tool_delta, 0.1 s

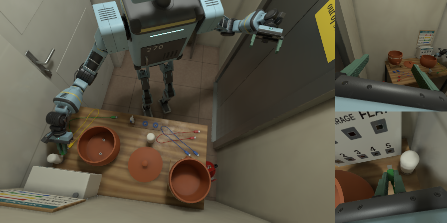R -513 998 139, -6 74 -67, -100 0 9, 15. L 526 619 601, -40 7 -91, -89 19 41, 110. Base. Camera 1103, 7 93 37, 100 -7 0

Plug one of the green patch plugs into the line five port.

R513505536497500503485 L500500500 B500500500
